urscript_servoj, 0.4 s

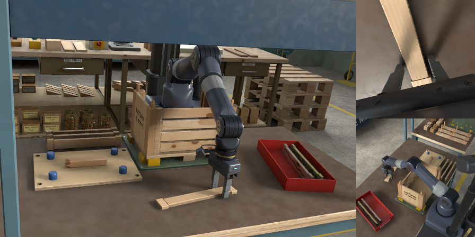R joints 7 74 37 0 69 -105, 701 -74 8, 0 0 -100, -99 -14 0, 52. Torso joints 481. Base. Camera 1649 -642 635, -87 36 -34, 35 93 10
servoj([0.1169, 1.2870, 0.6473, 0.0043, 1.2102, -1.8343])
rq_move(135)
set_torso([0.481])
set_base([0.000, 0.000, 0.0000])

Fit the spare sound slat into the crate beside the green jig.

servoj([0.1183, 1.2844, 0.6522, 0.0072, 1.2073, -1.8366])
rq_move(204)
set_base([0.000, 0.000, -0.0003])
